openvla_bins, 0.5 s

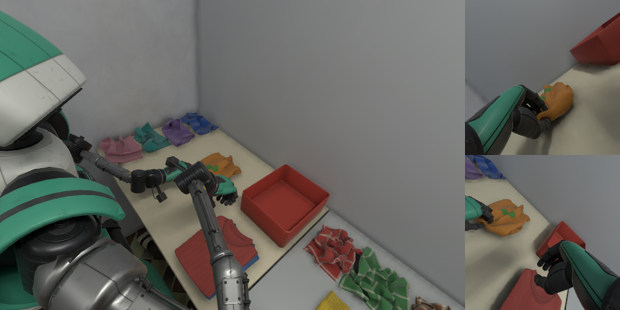R -50 146 701, -8 77 64, 62 -46 63, 15, tips 15 32 124, 21 62 125, 4 62 125, -12 63 122, -28 64 109. L -169 99 918, 37 41 83, -65 75 -9, 12, tips 15 -33 124, 21 -60 125, 4 -60 125, -12 -60 121, -28 -61 109. Base. Camera 707, 8 -77 -63

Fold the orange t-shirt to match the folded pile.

131 126 131 127 128 126 41 128 128 128 128 128 128 128 128 128 128 128 128 128 128 128 128 129 128 128 128 128 72 128 135 128 128 120 128 128 120 128 128 119 128 128 119 128 128 128 128
